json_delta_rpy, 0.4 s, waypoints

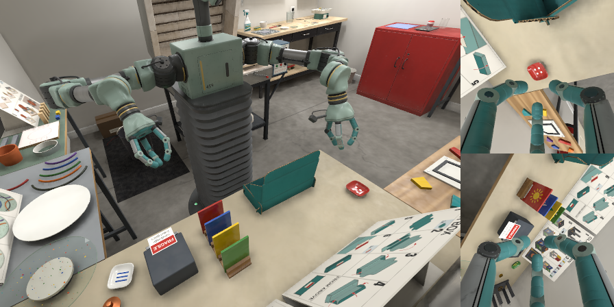R 437 -378 1137, 65 17 -74, 73 11 67, 25, tips 0 -21 147, 18 10 146, -18 10 147. L 616 224 1050, 38 0 -92, -92 -1 -38, 36, tips 0 28 147, 21 -12 147, -22 -12 147. Base. Camera 987 -421 1549, -69 35 -63, 50 86 -7

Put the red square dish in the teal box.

{"right": {"position": {"x": -19.3, "y": -119.5, "z": 16.2}, "rotation": {"roll": -1.8, "pitch": 3.7, "yaw": -20.2}, "thumb": {"thumb_x": 0.0, "thumb_y": -0.2, "thumb_z": 0.1}, "index": {"index_x": 0.3, "index_y": 0.2, "index_z": 0.1}, "middle": {"middle_x": -0.6, "middle_y": 0.5, "middle_z": 0.2}}, "left": {"position": {"x": 50.7, "y": 34.0, "z": -106.6}, "rotation": {"roll": 0.2, "pitch": -6.0, "yaw": 0.0}, "grip": 0.13, "thumb": {"thumb_x": 0.0, "thumb_y": -10.2, "thumb_z": -2.8}, "index": {"index_x": -9.7, "index_y": 5.4, "index_z": -4.3}, "middle": {"middle_x": 10.4, "middle_y": 5.5, "middle_z": -4.6}}, "base": {"forward": 0.1, "left": 0.1, "turn_left": 0.0}}
